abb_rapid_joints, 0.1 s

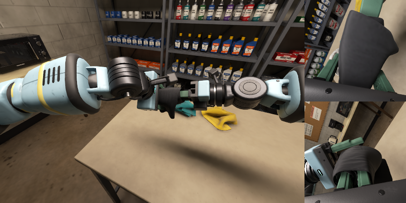R joints 143 58 -121 120 156 -6 173, 517 -106 1117, 44 85 -29, 46 -48 -75, 10. L joints 119 19 -84 104 -117 62 -19, 545 -78 1091, 53 -51 -67, -72 15 -68, 61. Torso joints 428. Base. Head -6 37. Camera 189 -9 1351, 79 -8 -61, -10 -100 0
T_ROB_R: MoveAbsJ [142.6,57.9,-121.4,120.4,155.9,-6.4,173.0], vmax, fine, tool0;
T_ROB_R: g_MoveTo 10.2;
T_ROB_L: MoveAbsJ [119.2,18.6,-83.5,103.5,-117.4,62.1,-18.9], vmax, fine, tool0;
T_ROB_L: g_MoveTo 61.0;
Set_torso [427.7];
Set_base [0.0,0.0,0.0];
Set_head [-5.6,37.3];

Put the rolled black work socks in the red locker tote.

T_ROB_R: g_MoveTo 10.5;
T_ROB_L: g_MoveTo 56.0;
